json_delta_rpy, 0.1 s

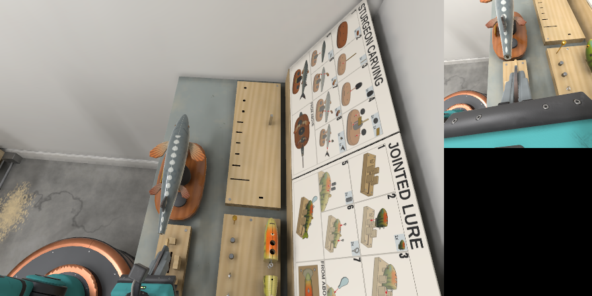R 387 -350 994, 68 31 -66, 52 -84 15, 4. Base. Camera 390 -524 1645, 40 30 -87, 56 -83 -3

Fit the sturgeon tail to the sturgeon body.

{"arm": {"position": {"x": 2.5, "y": 4.3, "z": 0.8}, "rotation": {"roll": 1.1, "pitch": -0.3, "yaw": -0.2}, "grip": 0.00}}
